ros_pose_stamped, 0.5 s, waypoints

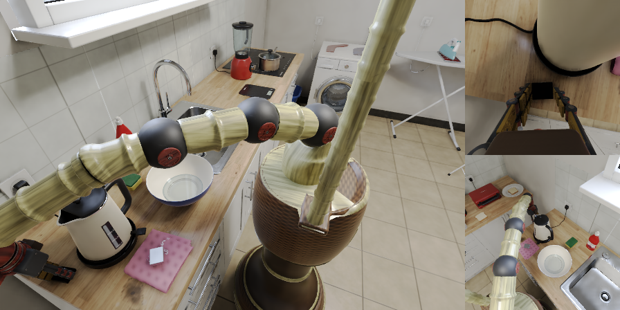R 622 558 941, 5 -22 -97, -97 -23 0, 49. Camera 49 652 1645, 28 -71 -65, -93 -37 0
pose: {position: {x: 0.6223, y: 0.5576, z: 0.9406}, orientation: {x: 0.778, y: -0.618, z: 0.091, w: 0.070}}
gripper: {position: 0.0488}

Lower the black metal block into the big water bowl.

pose: {position: {x: 0.5045, y: 0.5426, z: 1.0350}, orientation: {x: 0.777, y: -0.619, z: 0.091, w: 0.070}}
gripper: {position: 0.0285}
